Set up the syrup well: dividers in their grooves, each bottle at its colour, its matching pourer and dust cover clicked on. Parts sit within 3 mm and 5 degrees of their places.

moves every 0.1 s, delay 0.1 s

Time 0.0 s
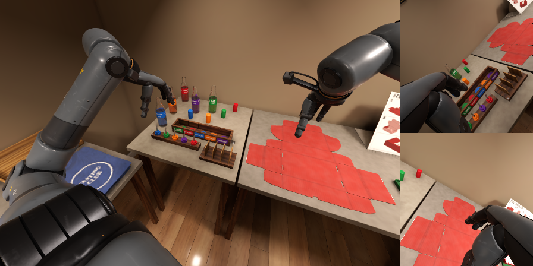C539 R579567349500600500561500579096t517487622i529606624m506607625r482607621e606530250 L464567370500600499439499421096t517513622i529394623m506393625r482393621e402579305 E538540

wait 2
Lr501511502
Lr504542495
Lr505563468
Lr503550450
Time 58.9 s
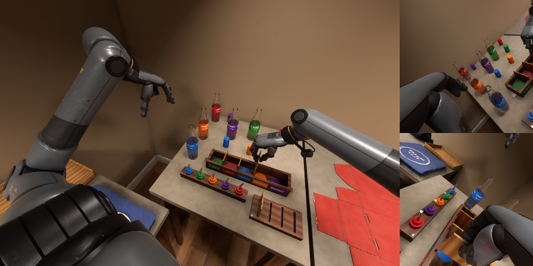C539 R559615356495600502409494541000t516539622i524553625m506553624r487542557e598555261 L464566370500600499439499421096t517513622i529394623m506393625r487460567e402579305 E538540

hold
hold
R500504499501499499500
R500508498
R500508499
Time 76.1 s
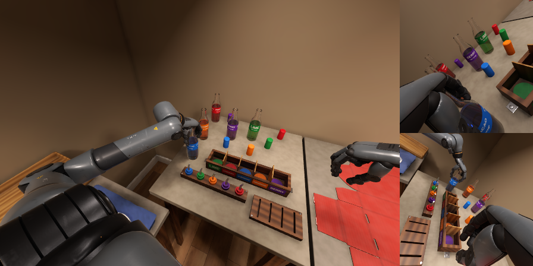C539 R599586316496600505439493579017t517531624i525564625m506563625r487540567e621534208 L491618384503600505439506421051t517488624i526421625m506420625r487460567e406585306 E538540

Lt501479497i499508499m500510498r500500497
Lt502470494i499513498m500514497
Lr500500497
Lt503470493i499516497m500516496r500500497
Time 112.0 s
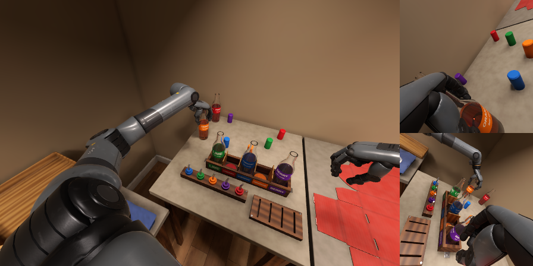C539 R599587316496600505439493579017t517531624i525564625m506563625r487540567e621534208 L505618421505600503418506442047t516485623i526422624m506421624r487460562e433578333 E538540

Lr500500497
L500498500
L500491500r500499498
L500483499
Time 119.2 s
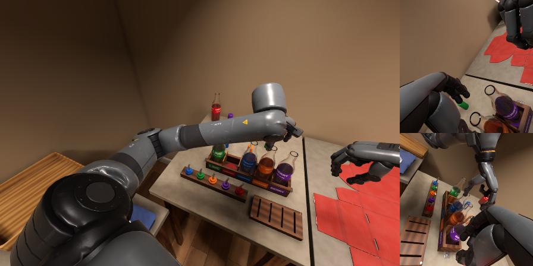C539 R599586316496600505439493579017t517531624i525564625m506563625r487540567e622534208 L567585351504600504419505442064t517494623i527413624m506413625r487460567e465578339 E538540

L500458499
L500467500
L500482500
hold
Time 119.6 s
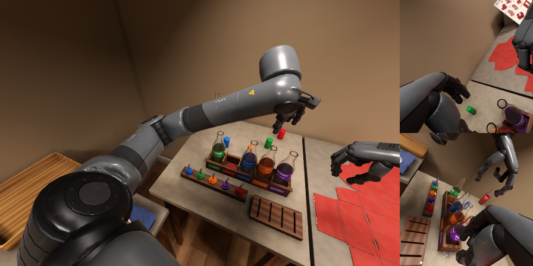C539 R599586316496600505439493579017t517531624i525564625m506563625r487540567e621534208 L567569350503600504418505442064t517494623i527413624m506413625r487460567e469571342 E538540

hold
hold
hold
B501500501
B509500509
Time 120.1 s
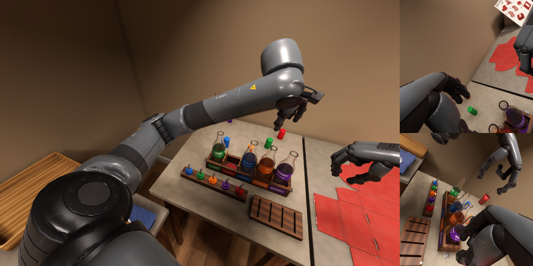C539 R599586316496600505439493579017t517531624i525564625m506563625r487540567e622534208 L567569351503600504419505442064t517494623i527413624m506413625r487460567e469571342 E538540

B522500525
R501502504 L501502504499500500500 B536501542
B545502552
R500503508 L501504508 B548502554
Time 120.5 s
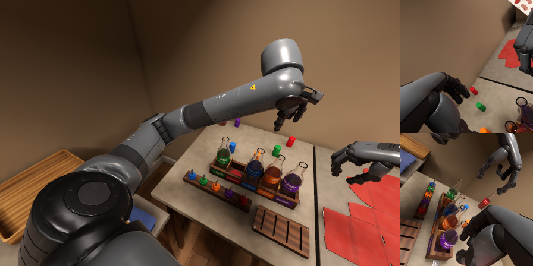C539 R599586316496600506439493579017t517531624i525564625m506563625r487540567e621534209 L567568351503600504419505442064t517494623i527413624m506413625r487460567e469571343 E538540

B543502547
R498498497 B533501536
B518501519
hold
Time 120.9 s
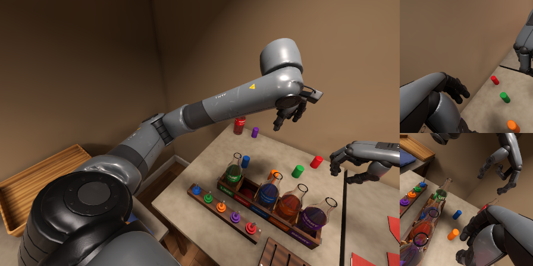C540 R599587316496600504439494579017t517531624i525564625m506563625r487540567e621534206 L567569350503600503419504442064t517494623i527413624m506413625r487460567e468571339 E538540

R498496492 L498496491
hold
hold
hold
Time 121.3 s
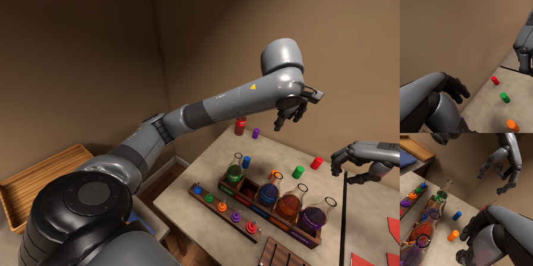C539 R600586316496600505439493579017t517531624i525564625m506563625r487540567e622534209 L567568351504600504418505442064t517494623i527413624m506413625r487460567e469571343 E538540

R501502503
hold
hold
hold
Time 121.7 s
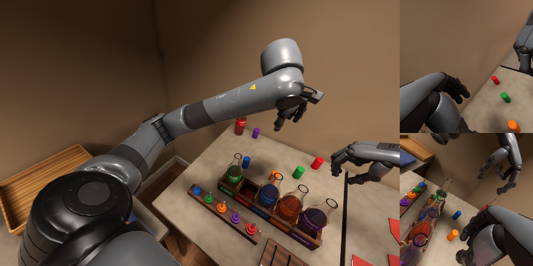C539 R599586316496600505439493579017t517531624i525564625m506563625r487540567e622534208 L567569350503600504419505442064t517494623i527413624m506413625r487460567e469571342 E538540

hold
E491500
E467501
E436503
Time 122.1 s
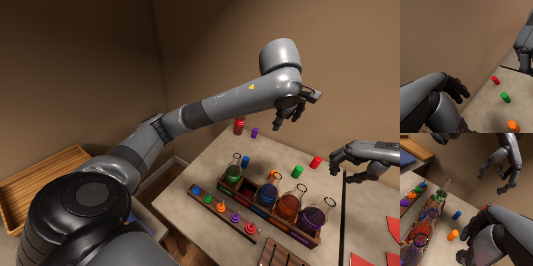C539 R596586320496600505436494576017t517531624i525564625m506563625r487540567e622534213 L562569353503600504421505439064t517494623i527413624m506413625r487460567e464571340 E535540

E410504
E401504
E414504
E445502
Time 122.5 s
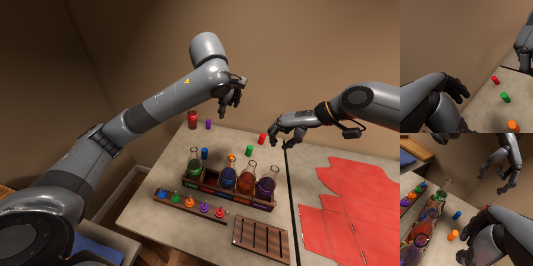C540 R555586350494600503411493546017t517531624i525564625m506563625r487540567e620534261 L511568367502600505450505413064t517494623i527413624m506413625r487460567e425570318 E513541

hold
hold
hold
hold
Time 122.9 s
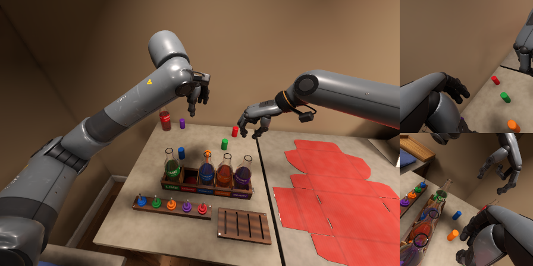C540 R543586354494600502407493537017t517531624i525564625m506563625r487540567e617534272 L498568368501600505459505409064t517494623i527413624m506413625r487460567e418570311 E508541

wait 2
L495497506500498500500
L489495515500496500500
L480498526500493500500
L473504536500491500500
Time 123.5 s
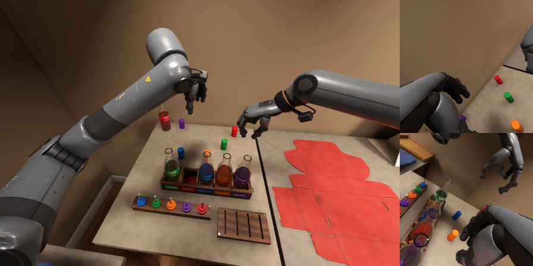C540 R543586354494600502407493537017t517531624i525564625m506563625r487540567e617534272 L496567371501600505462505408064t517494623i527413624m506413625r487460567e417569311 E508541

L469509541500490499500
L468511542501489499500
L468512542501489500500
L469513542501489500500
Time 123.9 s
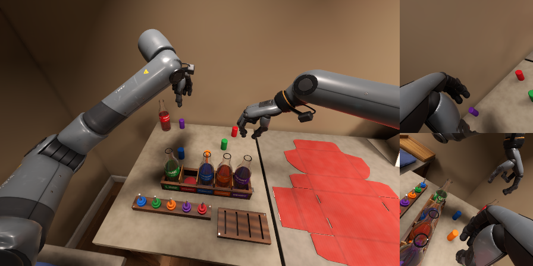C541 R543586354494600502407494537017t517531624i525564625m506563625r487540567e617534272 L481571390501600505478505403064t517494623i527413624m506413625r487460567e416568311 E508541

L469514542501489500500
L469514542501489500500
L469515542501489500500
L470516541501489500500
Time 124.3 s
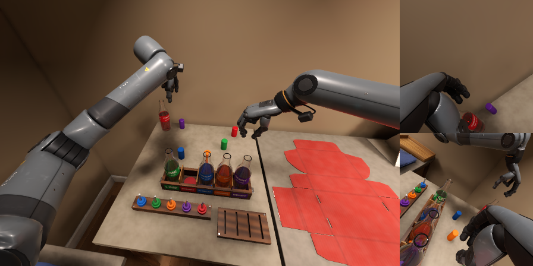C540 R543586354494600502407493537017t517531624i525564625m506563625r487540567e617534272 L467577409500600505495505400064t517494623i527413624m506413625r487460567e420566313 E508541

L470517541501489500500
L471518540501489500500
L475519535501490500500
L481520527502492500500
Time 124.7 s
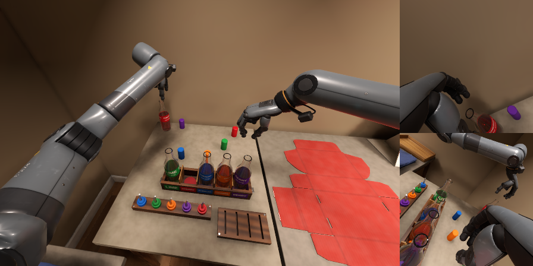C540 R543586354494600502407494537017t517531624i525564625m506563625r487540567e617534272 L453585427500600504511504401064t517494623i527413624m506413625r487460567e431561318 E508541

L489519515502495500500
L496516506501498501500
L500510501
hold
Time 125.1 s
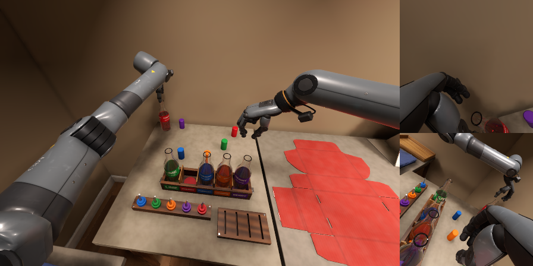C541 R543586354494600502407494537017t517531624i525564625m506563625r487540567e617533272 L449592433499600505517505402064t517494623i527413624m506413625r487460567e435561318 E508541

hold
L500500500
hold
hold
L501507500
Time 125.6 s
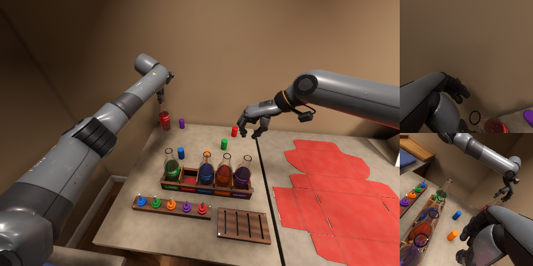C540 R543586354494600502407493537017t517531624i525564625m506563625r487540567e617534272 L449593433499600506517506402064t517494623i527413624m506413625r487460567e435562318 E508541

L501516500
L501527500
L501534501
L500537501
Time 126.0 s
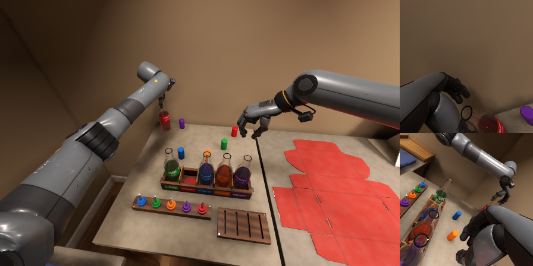C540 R543586354494600502407493537017t517531624i525564625m506563625r487540567e617534272 L450604433499600506517506402064t517494623i527413624m506413625r487460567e436566318 E508541

L500535500
L500527499
L501517500
L500508500
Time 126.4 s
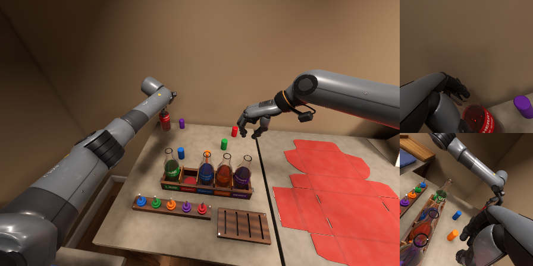C541 R543586354494600502407494537017t517531624i525564625m506563625r487540567e617534272 L450616433499600506517506402064t517494623i527413624m506413625r487460567e438570317 E508541

hold
hold
Lt500497500i500504500m500503500
L500500500t500495500i499506500m500505500
Lt500495500i499506500m500505500
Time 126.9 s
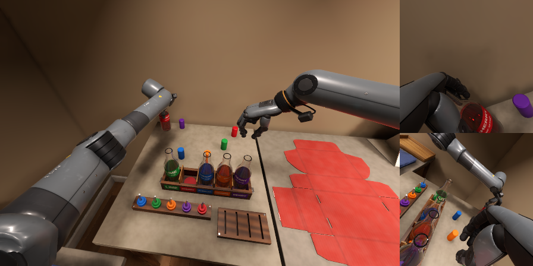C540 R543586354494600502407493537017t517531624i525564625m506563625r487540567e617534272 L450617433499600506517506402061t517492623i527415624m506415625r487460567e438570317 E508541

Lt500495500i499505500m500505500
Lt500495500i500505500m500505500
Lt500501500i500505500m500505500
Lt500499500i500501500m500501500
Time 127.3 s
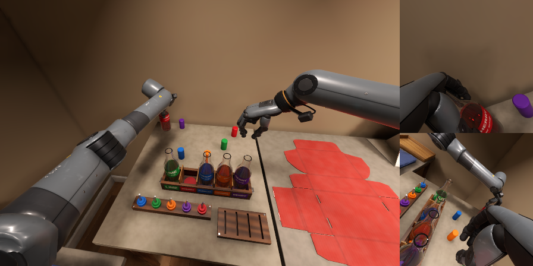C540 R543586354494600502407493537017t517531624i525564625m506563625r487540567e617534272 L450617433499600506517506402051t517489624i526421625m506421625r487460567e439570317 E508541

L500500499t501488499i500504500m500504499r500500499
Lt502476497i499509499m500509498r500500497
Lt502470494i499514498m500514496
Lt502472494r500500497
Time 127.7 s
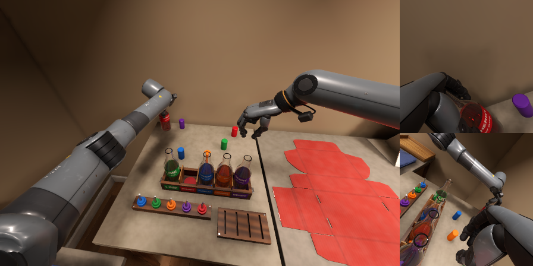C540 R543586354494600502407493537017t517531624i525564625m506563625r487540567e617534272 L450617433499600506517506402048t517485624i526421625m506421625r487459564e438571317 E508541

Lt502471494i499517497m500516496r500500497
Lr500500497
Lr500500497
hold
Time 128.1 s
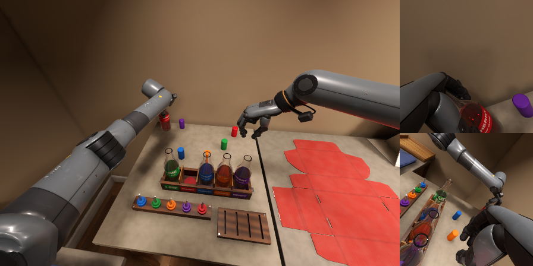C541 R543586354494600502407493537017t517531624i525564625m506563625r487540567e617534272 L450617433499600506517506402047t516486624i526422625m506422625r487459560e438570317 E508541

L500499500t503471493r500499497
L500493500e494495499
L501486498e491496500
L506480494r500499499e487499498
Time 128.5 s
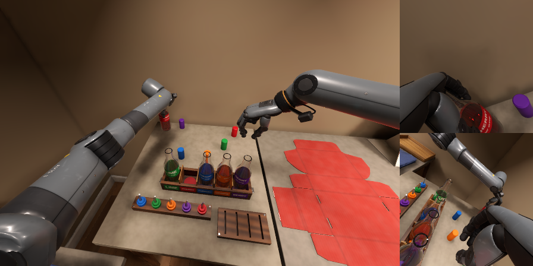C541 R543586354494600502407494537017t517531624i525564625m506563625r487540567e617533272 L450615432499600505517506402047t516486624i526422625m506422625r487459558e436569316 E508541

L513478487500502499500e482504495
L520479477500503500500e478510492
L526480470500503500500e478512490
L531483466500504500500e480511489
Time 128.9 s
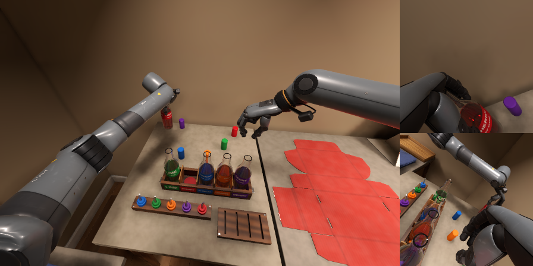C541 R543586354494600502407493537017t517531624i525564625m506563625r487540567e617534272 L457608425499600506515506401047t516486623i526422625m506422625r487458557e430572314 E508541

L533484464500504500500e484509491
L534486462500504500500e488509492
L533486461500504500500e491509493
L531486459499504500500e492508493
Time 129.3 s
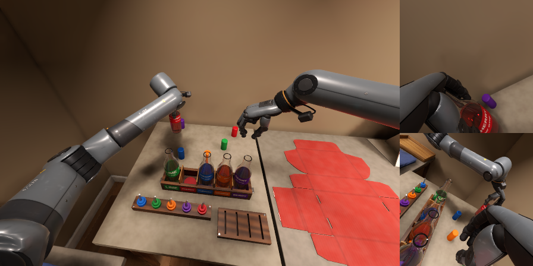C541 R543586354494600502407494537017t517531624i525564625m506563625r487540567e617534272 L473602407499600507508507401047t516486623i526422625m506422625r486458557e421578309 E508541

L528486457499504499500e493508493
L524486456499504499500e492506493
L521487454499504500500
L518487452499505500500
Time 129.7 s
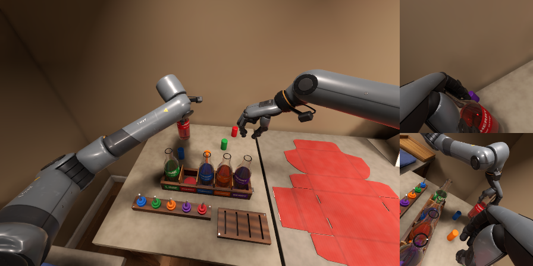C541 R543586354494600502407493537017t517531624i525564625m506563625r487540567e617534272 L484597388500600506502506400047t516486623i526422625m506422625r486458557e418581306 E508541

L514487451499505500500
L510487451500504500500
L507487450500504500500
L506488449499504500500e491504492
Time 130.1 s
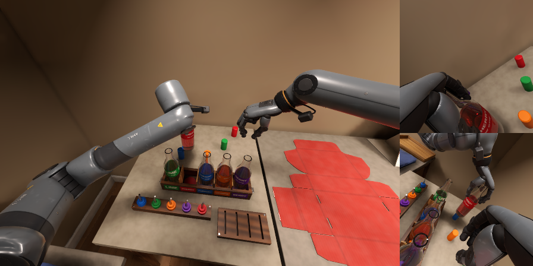C541 R543586354494600502407493537017t517531624i525564625m506563625r487540567e617534272 L488592366501600507495507400047t516486623i526422625m506422625r486458557e413585301 E508541

L505489450499504500500e492503493
L504492454499504500500
L504496459499503500500
L503500469499502500500
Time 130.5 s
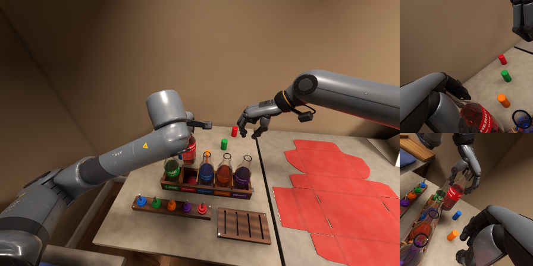C540 R543586354494600502407493537017t517531624i525564625m506563625r487540567e617534272 L490589348502600506490506401047t516486623i526422625m506422625r486458557e411587299 E508541

L502505479499502501500
L501510489
L501512497
L501507500
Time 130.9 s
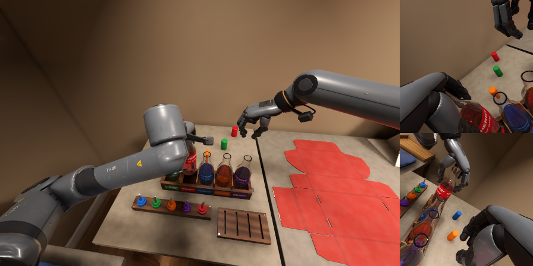C541 R543586354494600502407493537017t517531624i525564625m506563625r487540567e617534272 L491593340501600505488505401047t516486623i526422625m506422625r486458557e409589296 E508541

L500501500
hold
hold
L499505500
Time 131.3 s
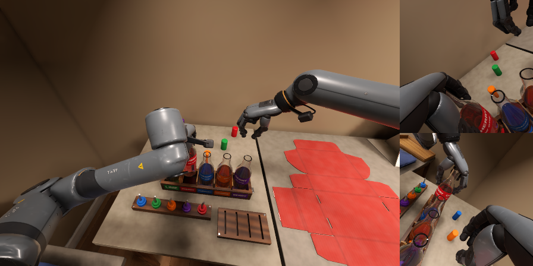C541 R543586354494600502407493537017t517531624i525564625m506563625r487540567e617534272 L491594341501600505488505401047t516486623i526422625m506422625r486458557e409590295 E508541

L498514501499500499500
L498521501
L499526501
L499528500
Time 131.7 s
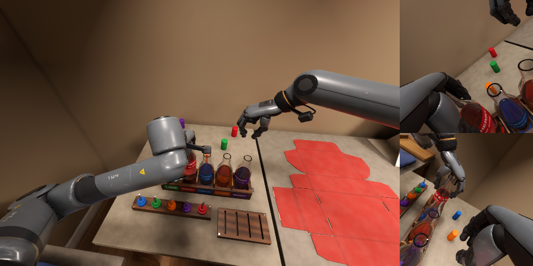C541 R543586354494600502407493537017t517531624i525564625m506563625r487540567e617534272 L490602341502600504488504401047t516486623i526422625m506422625r486458557e407592292 E508541

L500526499e493504489
L500520499e495502493
L500512499
L500505499
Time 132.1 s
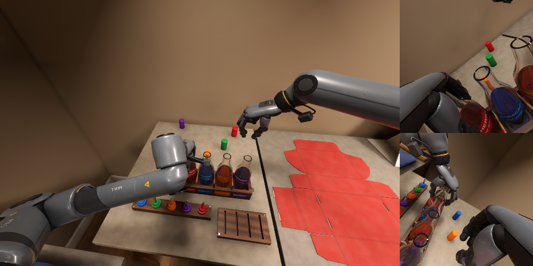C541 R543586354494600502407494537017t517531624i525564625m506563625r487540567e617534272 L490613341502600504488504401047t516486623i526422625m506422625r486458557e404594286 E508541

L500500500
hold
hold
hold
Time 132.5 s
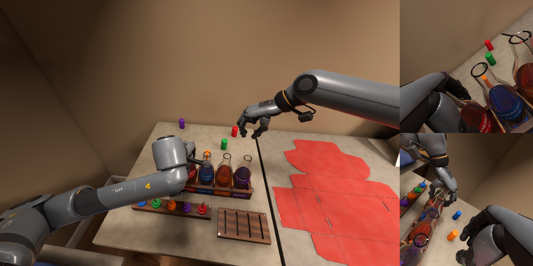C541 R543586354494600502407493537017t517531624i525564625m506563625r487540567e617534272 L490614341502600504488504401047t516486623i526422625m506422625r486458557e404595286 E508541

L500500499t503477496i499512498m500511497
L500501499t501492499i500504499m500504499
L500501499t500501500i500499500m500499500
Li500499500m500499500
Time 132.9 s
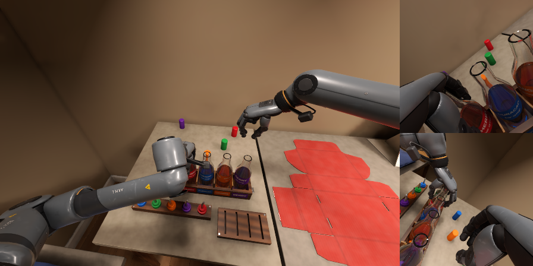C541 R543586354494600502407493537017t517531624i525564625m506563625r487540567e617534272 L490614341502600504488505401050t517487624i526421624m506421625r486458557e404595286 E508541

Lt500501500i500498500m500498500
Lt500501500i500498500m500498500
Lt500505500i500495500m500495500r500501501
L499501500t500507500i501492500m500493500r500501505
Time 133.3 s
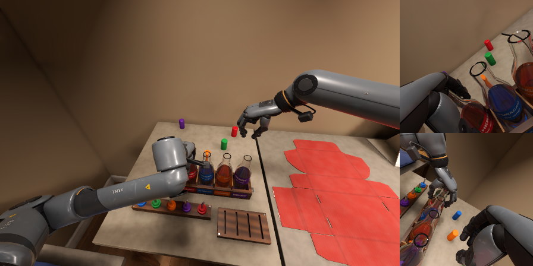C540 R543586354494600502407493537017t517531624i525564625m506563625r487540567e617534272 L490614341502600504488505401055t517490624i527418625m506418625r487458557e404595286 E508541

Lt500505500i500495500m500495500r500502506
Lt500502500r500501506
L501500499r500501505
L503500499501500501500t500499500
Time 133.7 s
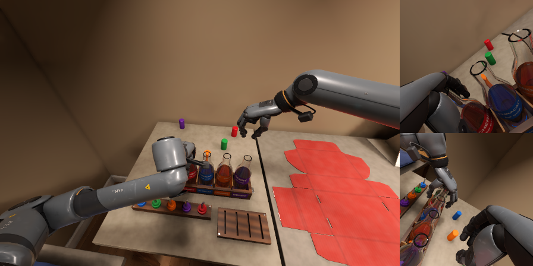C540 R543586354494600502407493537017t517531624i525564625m506563625r487540567e617534272 L490615341502600504488505401065t517495624i527413625m506413625r487460565e404595286 E508541

L504500499502500501500r500500502
hold
hold
Lt500499500i500501500m500501500
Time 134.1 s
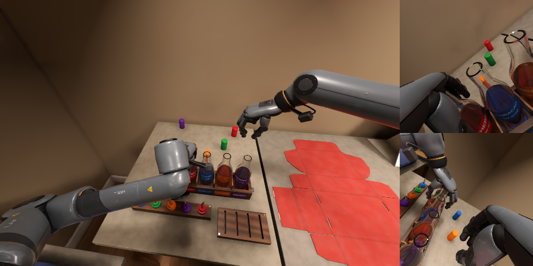C540 R543586354494600502407493537017t517531624i525564625m506563625r487540567e617534272 L491615341501600506488506401064t517494624i527413625m506413625r487460567e405595287 E508541

Lt500495500i500505500m500505500
hold
Lt500495500i500505500m500505500
Lt500496500i500505500m500505500
Lt500496500i500505500m500505500
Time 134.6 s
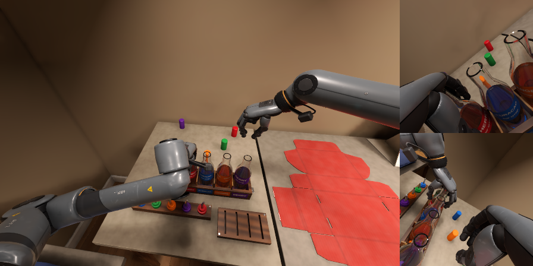C540 R543586354494600502407493537017t517531624i525564625m506563625r487540567e617534272 L491615341501600506488506401053t517488624i527419625m506419625r487460567e405595286 E508541

Lt500501500i500505500m500500499
Lt500498500i500501500m500502499
Lt501487499i500505500m500506499r500500498
Lt502477497i499509499m500511498r500500497
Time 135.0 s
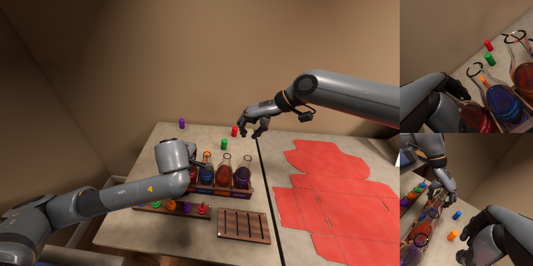C540 R543586354494600502407493537017t517531624i525564625m506563625r487540567e617534272 L491615341501600506488506401050t517487624i526421625m506420624r487460566e405595286 E508541

Lt502474495i499513498m500513497r500500497
Lm500513497r500500497
Lt502474494i499514497m500516496r500500497
Lr500500497
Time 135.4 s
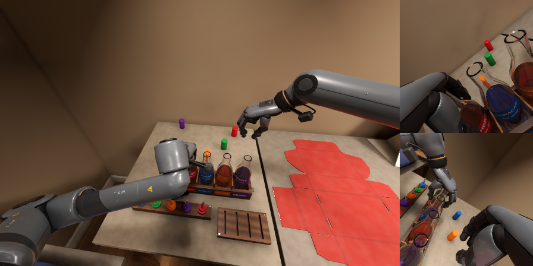C540 R543586354494600502407493537017t517531624i525564625m506563625r487540567e617534272 L491615341501600506488506401048t517485624i526422625m506420624r487460562e405595286 E508541

Li499514498r500500497
hold
L500498499m500515497r500499498
L500496499
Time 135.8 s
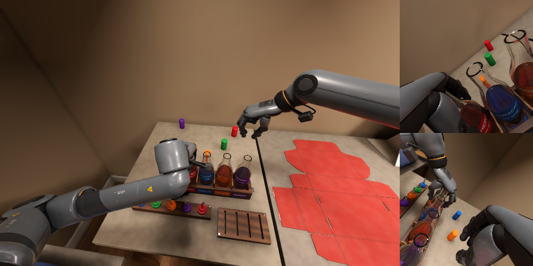C541 R543586354494600502407493537017t517531624i525564625m506563625r487540567e617534272 L491615341501600506488506401047t517485623i526422625m506421625r487460559e405595286 E508541

L499495500
L498494500r500499498
hold
hold
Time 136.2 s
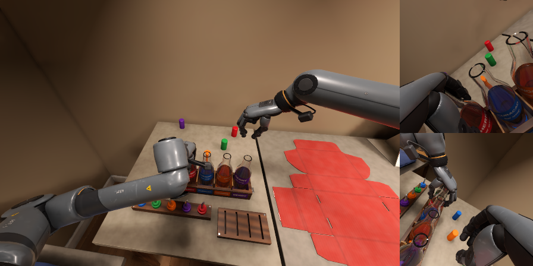C541 R543586354494600502407494537017t517531624i525564625m506563625r487540567e617533272 L491613341501600506488506401047t517486623i526422625m506421625r487458557e405595286 E508541

hold
L499500499
L499502499t501479496i499510498m500511497r500499500
L500502499t500493499i500503499m500504499
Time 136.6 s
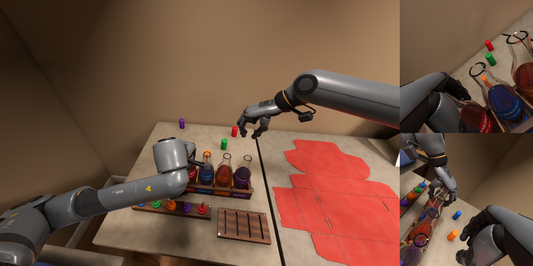C541 R543586354494600502407493537017t517531624i525564625m506563625r487540567e617533272 L490614341501600506488506401048t517486623i526422625m506421625r486458556e404595286 E508541

L500501499t500501500i500499500m500499500r500501500
L500500499t500501500i500499500r500501500
Lt500501500i500498500m500498500
Lt500501500i500498500m500498500
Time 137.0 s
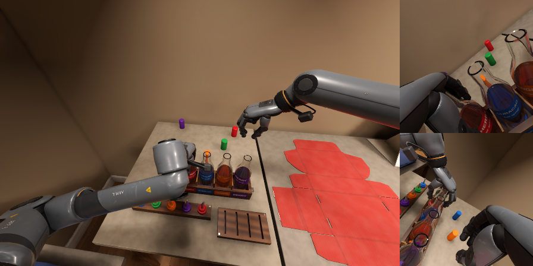C540 R543586354494600502407493537017t517531624i525564625m506563625r487540567e617534272 L491614341501600506488506401052t517488623i527420625m506419625r487458556e404595286 E508541

Lt500505500i501495500m500495500r500500502
Lt500506500i501492500m500494500r500501505
Li501494500r500501507
Lt500502500i500498500r500501506
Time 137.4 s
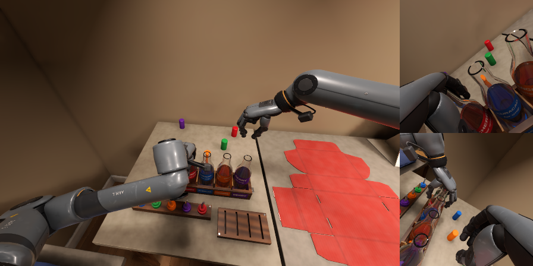C540 R543586354494600502407493537017t517531624i525564625m506563625r487540567e617534272 L491614341501600506488506401064t516494623i527413625m506413625r487459561e404595286 E508541

Rt500498500i500502500m500502500 L500499500r500500505
Rt500492500i501507500m500508500 L500491500r500500503
R499499499t500489500i501510500m500511500 L500481500t500499500
R493496497500502500500 L500473499
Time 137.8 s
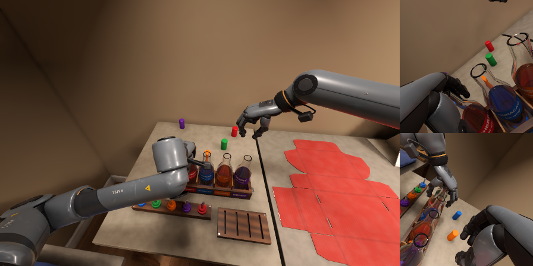C540 R543586354494600502407493537026t517526624i525568625m506568625r487540567e617534272 L491612341501600506488506401065t516494623i527413625m506413625r487460566e404595286 E508541

R485493493500504500500 L500468499
R473495488500506500500 L500466499e507490516
R462499483500508500500 L500467500e507489516
R456501480500509500500 L495471502500501500500
